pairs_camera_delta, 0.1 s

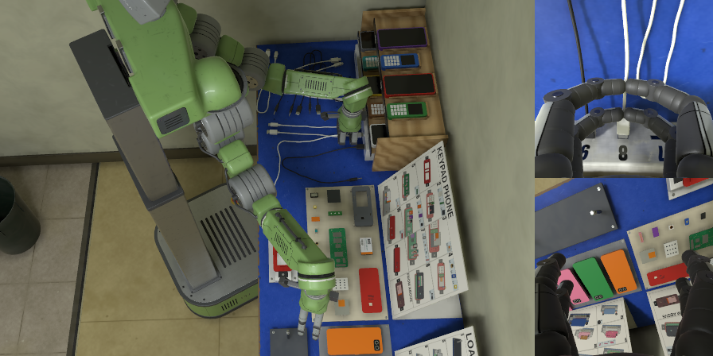R 122 322 1542, 6 46 88, 29 -86 43, 126, tips 18 -74 147, 18 74 147, -18 74 147, -18 -74 147. L 250 -134 1971, -2 46 89, -2 -89 46, 0, tips 19 7 131, 18 -5 131, -18 -7 132, -18 8 132. Base. Camera 2527, -6 -46 -88

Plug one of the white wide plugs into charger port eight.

R: position x=-1 y=+0 z=+0 index index_x=+0 index_y=+0 index_z=+0 middle middle_x=+0 middle_y=+0 middle_z=+0 ring ring_x=+0 ring_y=+0 ring_z=+0 | L: position x=+11 y=-3 z=-3 rotation rx=+0.1 ry=+0.6 rz=-0.1 thumb thumb_x=+0 thumb_y=-12 thumb_z=-8 index index_x=+0 index_y=+16 index_z=-11 middle middle_x=+0 middle_y=+18 middle_z=-13 ring ring_x=+0 ring_y=-19 ring_z=-13 | base forward=+0 left=+0 turn_left=+0.0
